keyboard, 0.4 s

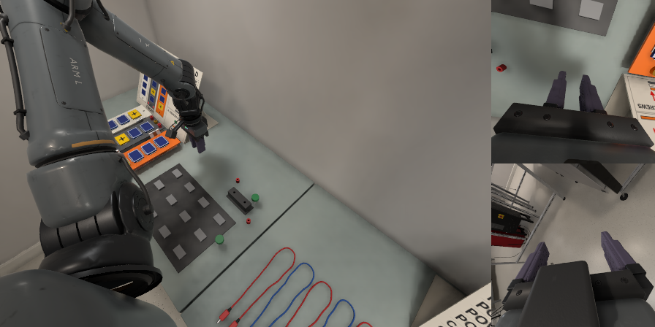R -465 513 -502, -68 59 -44, -13 49 86, 94. L -173 591 547, 0 100 1, -69 -1 73, 26. Base. Head 72 52. Camera 1462, 0 78 62, 100 0 0

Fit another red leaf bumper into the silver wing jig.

L> d75 f9 s52
